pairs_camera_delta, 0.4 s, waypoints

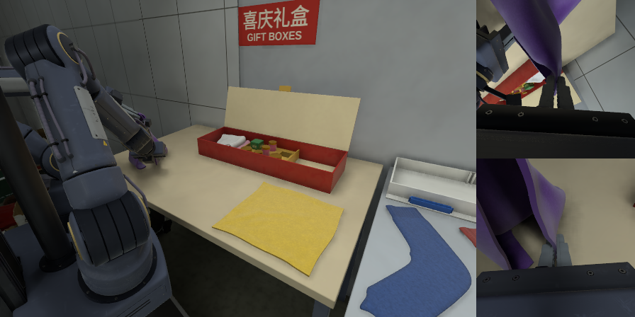R -324 -4 945, -4 26 96, 100 -6 6, 3. L -377 -157 877, 59 32 75, -29 -78 56, 5. Base. Camera 433, -3 -90 -44

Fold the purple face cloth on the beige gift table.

R: position x=+24 y=-20 z=-34 rotation rx=-8.0 ry=-0.3 rz=-7.4 grip=-3 | L: position x=+6 y=-12 z=-11 rotation rx=-1.9 ry=+7.6 rz=+2.1 grip=-2 | base forward=+0 left=+0 turn_left=+0.0
